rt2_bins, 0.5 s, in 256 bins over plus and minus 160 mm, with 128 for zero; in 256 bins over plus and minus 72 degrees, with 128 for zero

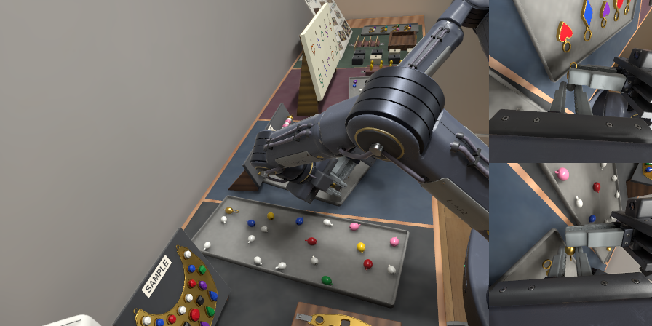R 470 10 893, 38 59 -71, 36 61 71, 15. L 452 32 893, -39 -59 -71, -35 -61 71, 12. Base. Camera 205 719 1440, 49 -69 -53, -85 -50 -14

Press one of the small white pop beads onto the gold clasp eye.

0 129 127 128 128 128 128 255 127 129 128 128 128 128 254 128 128 128
